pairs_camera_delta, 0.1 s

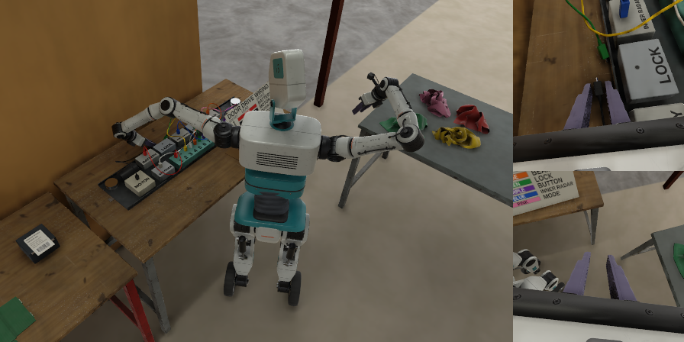R 491 -292 1929, -27 28 92, 89 -30 35, 31. L -568 -146 2170, 38 19 91, 77 48 -42, 25. Base. Camera 1496, 5 -69 -72

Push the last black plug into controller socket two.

R: position x=+0 y=+0 z=+0 | L: position x=+0 y=+1 z=+1 rotation rx=-0.1 ry=+0.0 rz=+0.0 grip=-25 | base forward=+0 left=+0 turn_left=+0.0
